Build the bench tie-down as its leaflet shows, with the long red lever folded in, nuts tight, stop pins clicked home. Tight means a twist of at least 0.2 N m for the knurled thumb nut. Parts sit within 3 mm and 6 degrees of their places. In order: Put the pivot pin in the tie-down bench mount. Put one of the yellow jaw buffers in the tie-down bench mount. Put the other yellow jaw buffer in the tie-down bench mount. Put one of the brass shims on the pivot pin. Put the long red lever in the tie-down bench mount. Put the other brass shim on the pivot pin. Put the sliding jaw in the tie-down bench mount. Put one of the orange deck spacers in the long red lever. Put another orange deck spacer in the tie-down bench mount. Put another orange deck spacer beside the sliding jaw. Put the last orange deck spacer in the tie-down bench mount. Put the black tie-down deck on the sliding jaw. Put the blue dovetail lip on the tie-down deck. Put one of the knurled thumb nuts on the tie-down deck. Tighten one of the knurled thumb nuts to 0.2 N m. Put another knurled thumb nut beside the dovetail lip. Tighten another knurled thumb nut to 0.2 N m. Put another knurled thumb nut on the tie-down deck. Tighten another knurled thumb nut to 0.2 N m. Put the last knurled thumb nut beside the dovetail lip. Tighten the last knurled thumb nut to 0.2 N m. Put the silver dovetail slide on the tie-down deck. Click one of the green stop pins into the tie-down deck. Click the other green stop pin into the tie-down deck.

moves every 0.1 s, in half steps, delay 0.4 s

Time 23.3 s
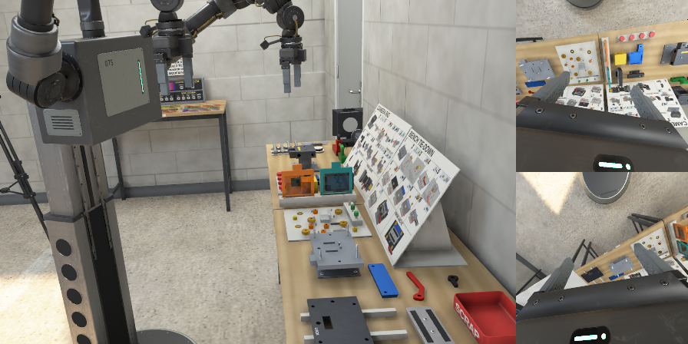C519 R447543541500600500534500594110e401450498 L524560628500600500534500594110e486480676

L486540510500576500460e500506510
L486540510500576500467e506518515
L488538509500576500500e510528518
L488540511500576500500
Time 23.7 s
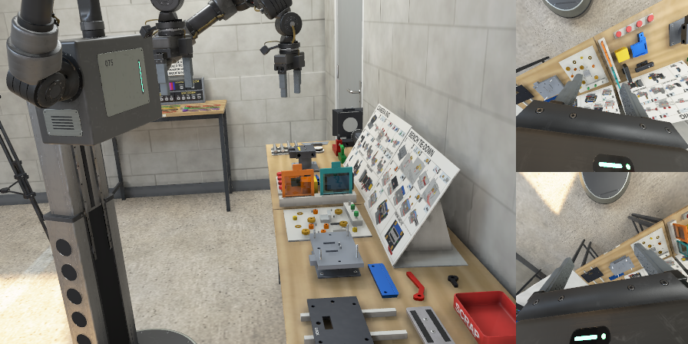C519 R447543541500600500534500594110e401450498 L522565629500600500565500576061e487481678

L488540511500576500500
L486540511500576500500e510530518
L486538510500576500500e510532518
L486538510500574500500e507524513
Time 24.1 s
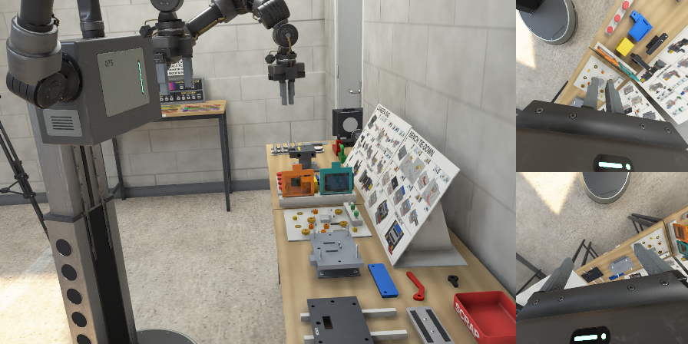C519 R447543540500600500534500594110e401450498 L519573631500600500594500533014e488485681

L488538509500576500500e508526515
L486540510500576500500e510534516
L488540509500576500500
L486540511500576500500
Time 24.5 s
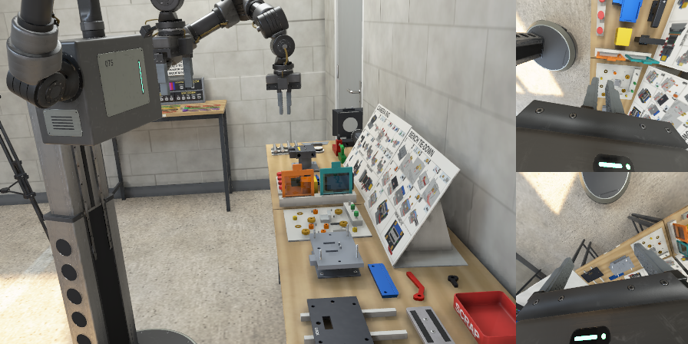C519 R447542541500600500534500594110e401450498 L517581633500600500598500481014e490490684

L486538511500576500500e508534515
L486538510500574500500e508536515
L488536509500568500500e506528509
L491528506500552500500
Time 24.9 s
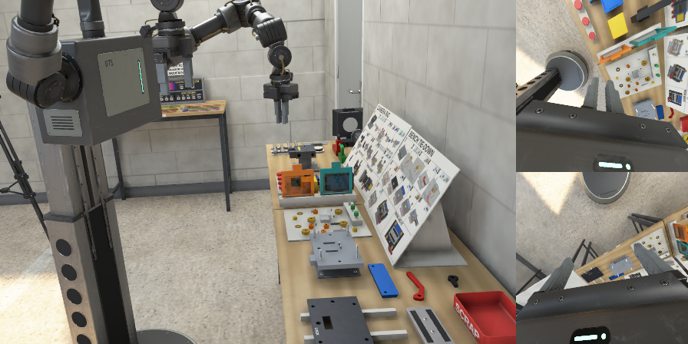C519 R447543541500600500534500594110e401450498 L514589635500600500575500434014e491496687

L495518505500534500500
L496508501500518500500
hold
hold
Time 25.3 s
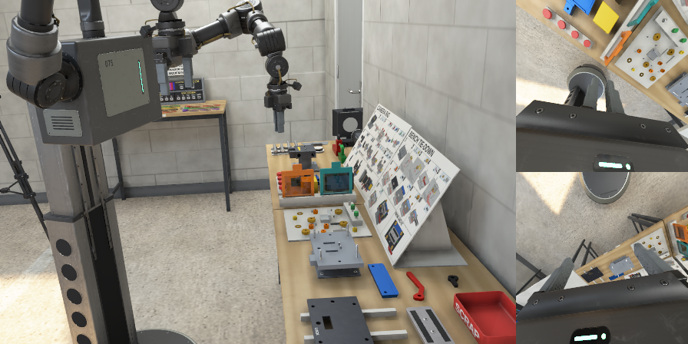C519 R447543541500600500534500594110e401450498 L512597637500600500534500406014e493502689

hold
hold
B504500495
B510500487
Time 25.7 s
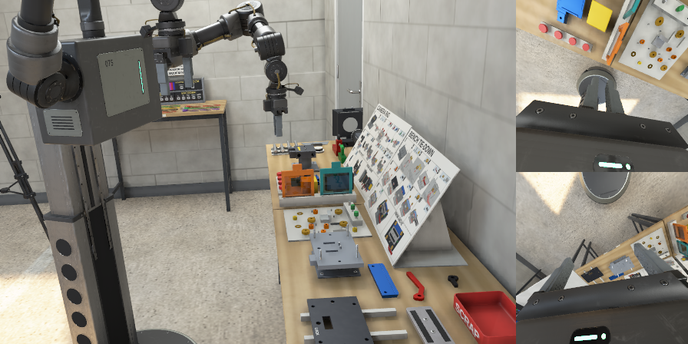C519 R447543541500600500534500594110e401450498 L511599638500600500518500402014e493503689

B517500477
L507502494500500500500 B523499468
B530499458
B536498452
L501500496 B542498445
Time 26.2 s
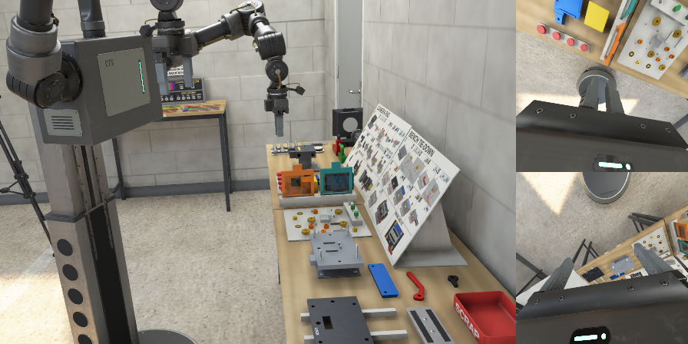C519 R447542539500600500535500594110e401450497 L513599635500600500516500401014e496503687

R499500496 B546497439
B550497433
B553496429
B557496424
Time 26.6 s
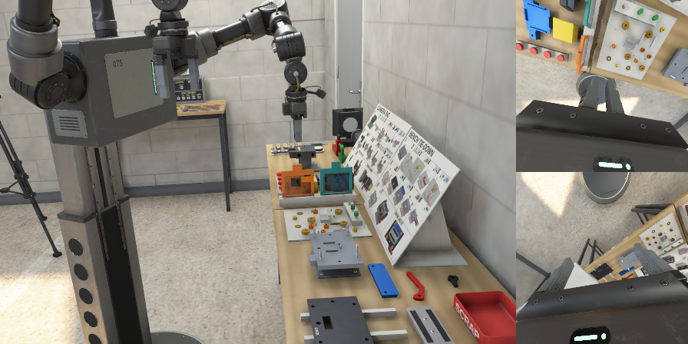C519 R451542525500600500547500589110e400450489 L528599612500600500504500400014e517503666

B559496421
B560496421
L497498497 B560495419
B560495419
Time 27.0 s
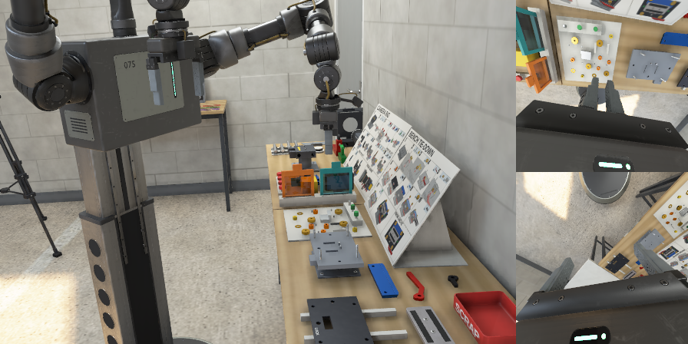C519 R454542501500600500563500577110e396450476 L547599571500600500484500401014e547503626

B558495423
B556496427
B553496430
B549496434
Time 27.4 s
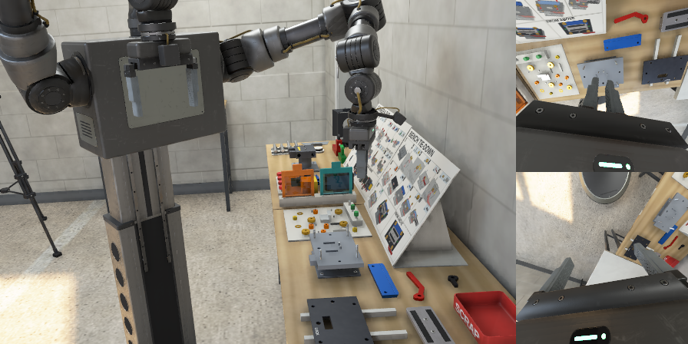C519 R451542472500600500580500560110e389450462 L559600517500600500460500408014e571503570

L499498504 B545497441
B540497449
B534498455
L499498504 B528498464
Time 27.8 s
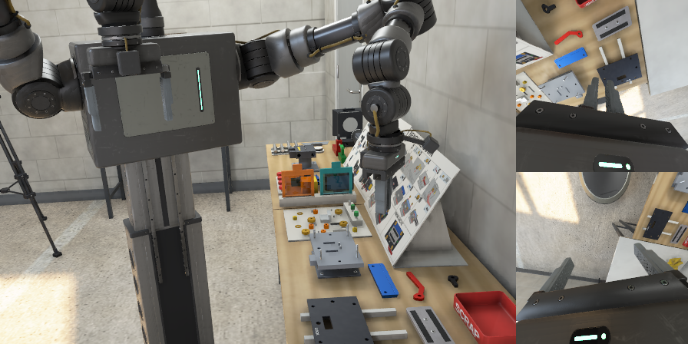C519 R441543445500600500592500540110e378450450 L556600464500600500440500420014e581503513

B521499473
R501498506 L501498506 B515499481
B507499490
R503498505 L504498507 B502499497
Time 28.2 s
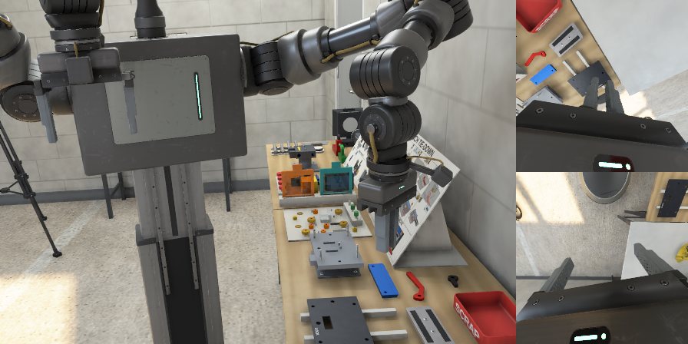C519 R431543428500600500597500524110e369450444 L547600428500600500428500431014e580503472

B500499504
L501498504 B500499512
B499499520
B499499528
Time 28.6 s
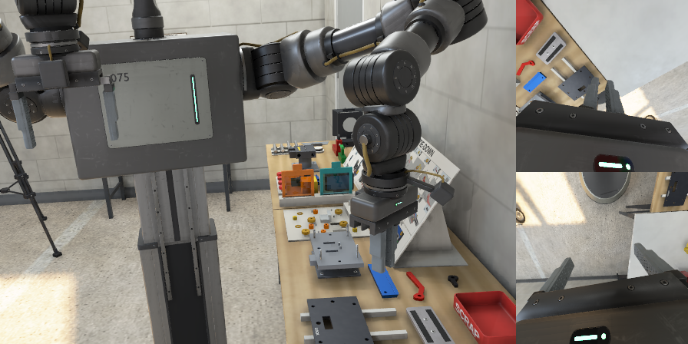C519 R426543422500600500598500518110e366450441 L543600415500600500424500435014e578503457

R502500500 L502502501 B500499535
B501499543
B500499550
R502500501 B500499556
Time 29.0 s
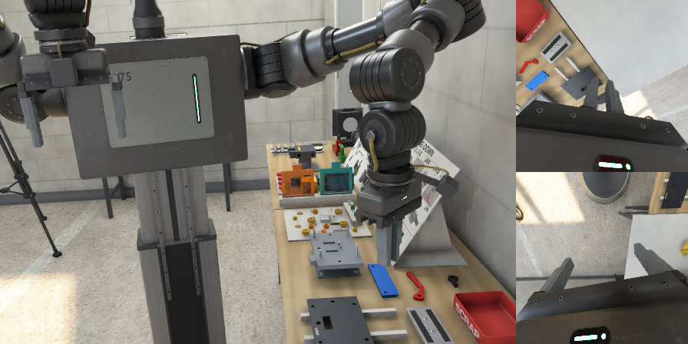C519 R430542422500600500598500522110e370450438 L547599420500600500426500432014e581503463

B500499560
B500499566
L500498502 B501499570
R500498502 B501499573
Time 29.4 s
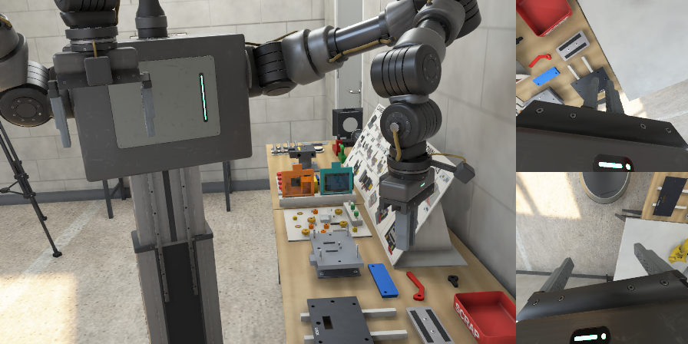C519 R443543421500600500594500534110e380450430 L559599434500600500435500424014e587503481

B501499577
B500499580
B501499583
R499500502 L499500502 B501499583
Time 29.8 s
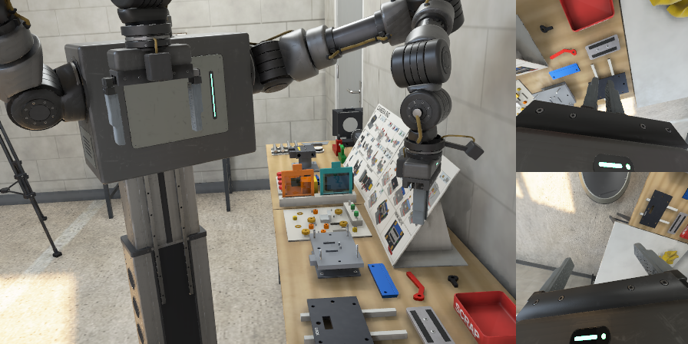C519 R462543424500600500586500551110e399450420 L573599459500600500452500413014e591503511

B501499583
B501499584
B501499583
B501499580
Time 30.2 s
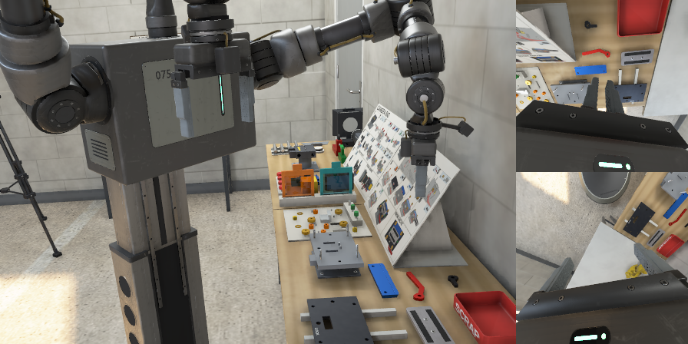C519 R484542432500600500571500571110e424450414 L583599493500600500474500403014e588503548

B501499579
B501498576
B501498573
B501498568
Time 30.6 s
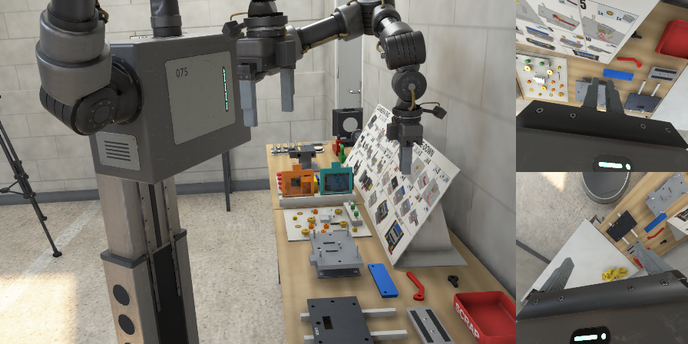C519 R504543447500600500551500586110e450450413 L585600530500600500499500400014e576503585

B502498563
L500498498 B502498558
B501498553
R500500498 B501498546
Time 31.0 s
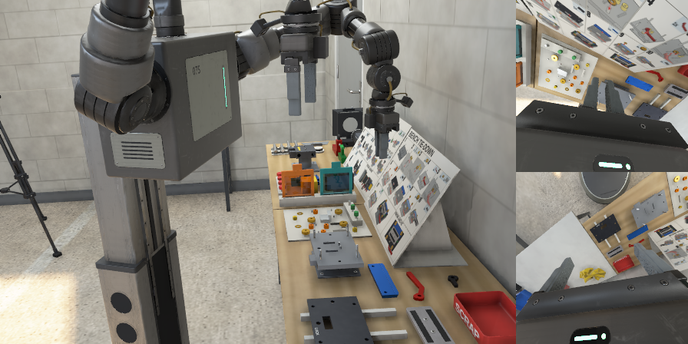C519 R519543464500600500529500596110e474450419 L578599564500600500522500403014e557503615

L500500498 B502498539
B502498533
B501498527
B501498519
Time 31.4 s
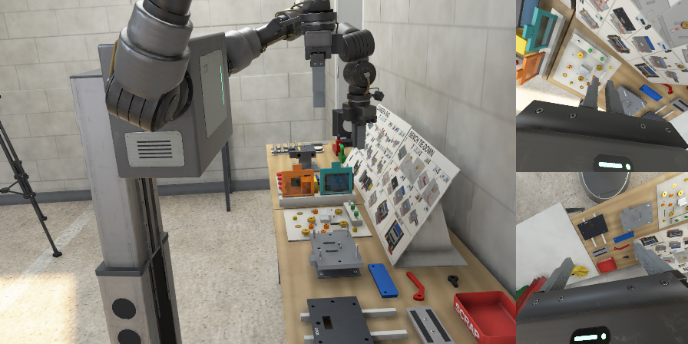C519 R527543479500600500512500599110e492450427 L567599588500600500539500408014e538503634

L500498498 B501498510
R499500496
R499500496
L501500498
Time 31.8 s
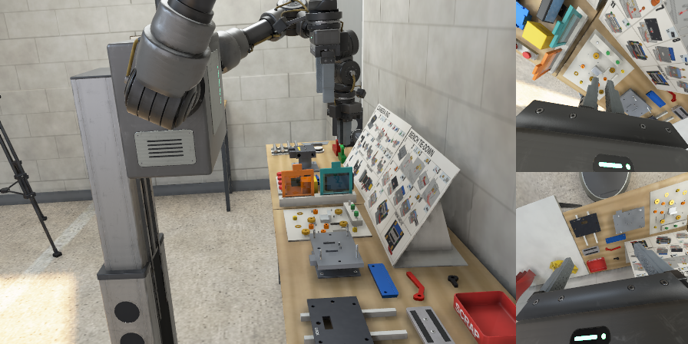C519 R531543488500600500502500600110e501450433 L560599601500600500549500413014e526503644

hold
hold
hold
hold
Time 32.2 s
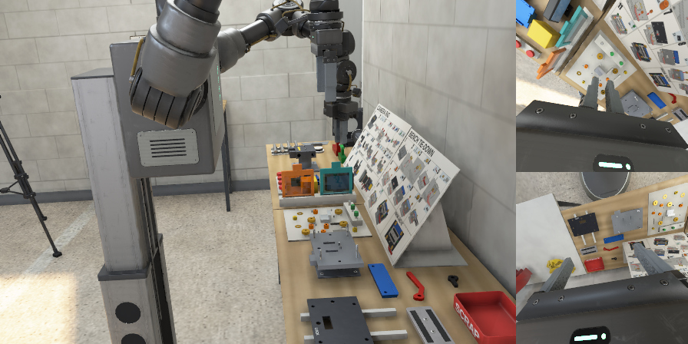C519 R531543489500600500500500600110e503450433 L558599603500600500550500414014e523503645

hold
R503514493500520500460 L505532505 B500500500
R505530486500540500460 L511566510e515554505
R510546481500560500460 L516600517e520580506
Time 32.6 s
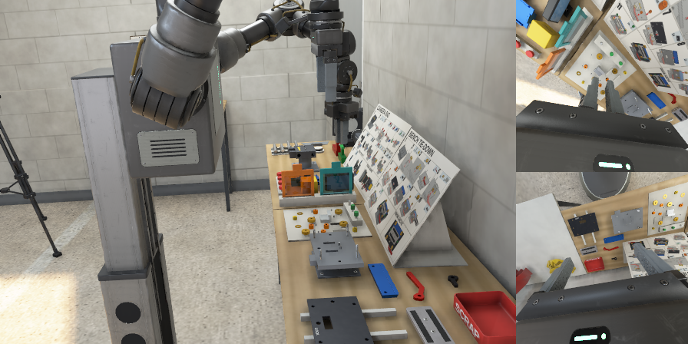C519 R531543489500600500500500600110e503450433 L559599603500600500550500414014e524503645

R511554479500570500460 L522616522
R511556479500574500460 L522626524
R509556475500576500460e535526490 L520626522e516596496
R509556475500578500460e533526492 L517620521
